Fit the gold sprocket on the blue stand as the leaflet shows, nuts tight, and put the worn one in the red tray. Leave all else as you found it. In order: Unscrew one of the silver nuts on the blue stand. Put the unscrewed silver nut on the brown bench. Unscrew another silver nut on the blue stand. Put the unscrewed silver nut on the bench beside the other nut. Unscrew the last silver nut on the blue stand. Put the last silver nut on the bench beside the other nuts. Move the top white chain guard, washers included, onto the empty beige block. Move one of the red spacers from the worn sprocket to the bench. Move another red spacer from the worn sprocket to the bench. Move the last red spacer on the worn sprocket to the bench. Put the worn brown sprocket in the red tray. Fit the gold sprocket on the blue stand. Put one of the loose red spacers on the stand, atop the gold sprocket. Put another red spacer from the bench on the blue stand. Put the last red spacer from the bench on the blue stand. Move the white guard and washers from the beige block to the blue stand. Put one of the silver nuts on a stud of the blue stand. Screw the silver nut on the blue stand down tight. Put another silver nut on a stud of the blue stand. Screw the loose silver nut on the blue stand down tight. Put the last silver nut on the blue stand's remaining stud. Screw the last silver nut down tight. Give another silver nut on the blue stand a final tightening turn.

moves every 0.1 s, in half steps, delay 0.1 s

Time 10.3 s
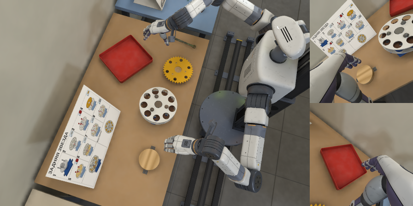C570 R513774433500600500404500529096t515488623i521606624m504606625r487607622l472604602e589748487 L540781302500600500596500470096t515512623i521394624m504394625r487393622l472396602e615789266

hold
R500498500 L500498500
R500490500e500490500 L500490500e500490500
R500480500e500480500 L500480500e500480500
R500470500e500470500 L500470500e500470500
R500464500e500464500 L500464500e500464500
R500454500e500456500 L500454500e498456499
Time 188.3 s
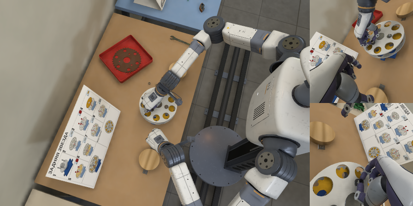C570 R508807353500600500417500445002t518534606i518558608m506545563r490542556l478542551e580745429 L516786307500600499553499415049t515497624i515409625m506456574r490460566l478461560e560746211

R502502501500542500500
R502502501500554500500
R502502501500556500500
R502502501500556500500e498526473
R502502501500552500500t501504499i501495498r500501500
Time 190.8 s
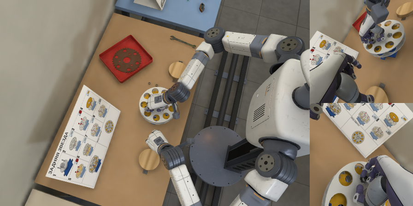C570 R511807351500600499400500497008t518530606i520563608m506543574r490540566l479539560e583754424 L516786305500600500553500415049t515497624i515409625m506456574r490460566l478461560e561746211

R466502491i498501500e469498459
R505502435
R532498445
R534498491
R522502559
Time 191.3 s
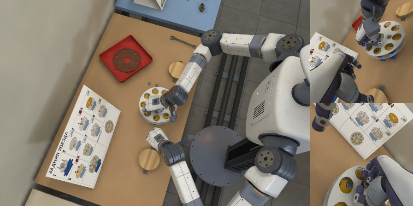C570 R511808348500600500400500501009t517530606i518564608m506543574r490540566l479539560e580755419 L516786307500600499553499415049t515497624i515409625m506456574r490460566l478461560e560747212

R495500584
R465502568e502480523
R451502538i498501500e480484490
R458500493i497506502e470496460
R500504451i498503501e478510456
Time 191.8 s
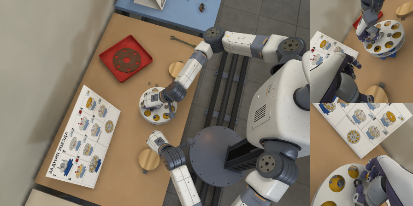C570 R507807354500600502400500500009t517529607i518563607m506543574r490540566l479539560e581753423 L516786306500600500553500415049t515497624i515409625m506456574r490460566l478461560e561746211

R527502456t501502499i500501500
R536502499
R525500555
R495500580
R466502566i499497499
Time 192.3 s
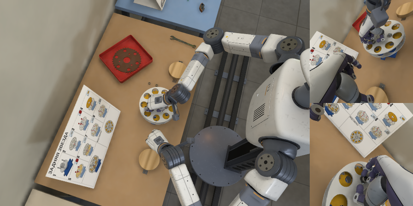C570 R511808355499600501400499500011t518530606i518568609m506543574r490540566l479539560e584754425 L516786306500600500553500415049t515497624i515409625m506456574r490460566l478461560e561746211

R463502507e480490483
R475500435e461502445
R504500413e470510446
R534498441
R537498502t505502499
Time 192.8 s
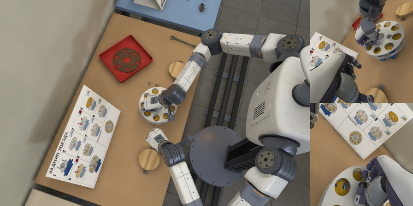C570 R508808348500600500400500501010t516529607i518564608m506543574r490540566l479539560e579754419 L516786307500600499553499415049t515497624i515409625m506456574r490460566l478461560e560747211

R523502569t501500500
R495502584
R464504565
R461504521e481488488
R479500440e463502446
